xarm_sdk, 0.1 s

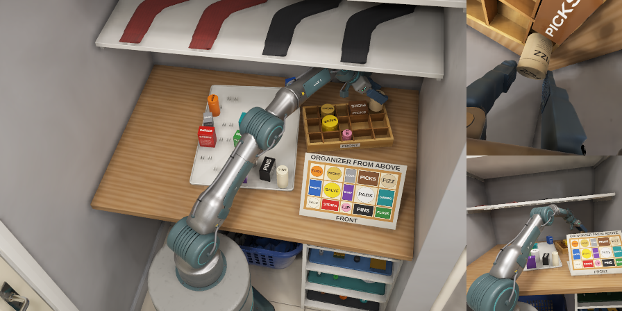R 776 -452 119, 38 -58 -72, 84 54 0, 48. Base. Camera -626 -467 1526, 56 25 -79, 29 -95 -9
arm.set_servo_cartesian([776.3, -452.4, 118.6, -180.0, 43.9, 123.0])
arm.set_gripper_position(451)
base.move(0.0, 0.0, 0.0)

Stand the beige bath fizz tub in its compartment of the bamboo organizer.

arm.set_servo_cartesian([776.5, -451.8, 115.7, -179.9, 44.8, 123.0])
arm.set_gripper_position(406)
base.move(0.2, 0.0, 0.0)
